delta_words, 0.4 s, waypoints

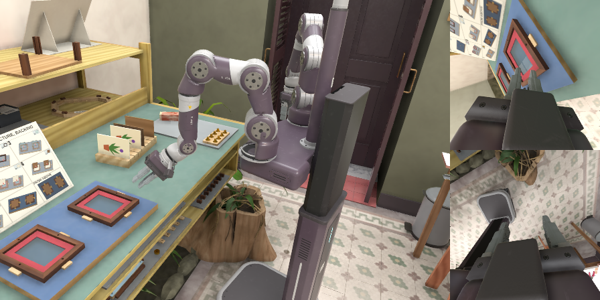R 351 614 1597, 0 100 1, 58 -1 81, 71. L -264 672 1014, -75 65 -14, 66 75 1, 19. Base. Camera 786, 3 46 89, 100 -6 0

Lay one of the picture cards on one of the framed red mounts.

R away 1 L left 5 down 3 away 123 tipaway 27 ccw 13 tipleft 1 B500500500
